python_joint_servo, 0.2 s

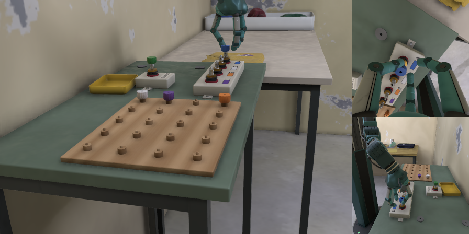R joints 45 33 58 36 -72 114, 483 -323 84, 0 0 -100, -97 -25 0, 34, tips 0 -25 152, 22 13 152, -22 13 152. Torso joints 828. Base. Camera -68 785 292, 54 -77 -34, -83 -56 -4
arm.servo_j([0.792, 0.575, 1.014, 0.626, -1.260, 1.996])
arm.gripper.move(0.034)
arm.move_thumb(0.000, -0.025, 0.152)
arm.move_index(0.022, 0.013, 0.152)
arm.move_middle(-0.022, 0.013, 0.152)
torso.move(0.828)
base.move(0.000, 0.000, 0.000)

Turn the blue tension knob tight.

arm.servo_j([0.789, 0.584, 0.999, 0.625, -1.250, 1.994])
arm.gripper.move(0.033)
arm.move_thumb(0.000, -0.024, 0.152)
arm.move_middle(-0.022, 0.012, 0.152)
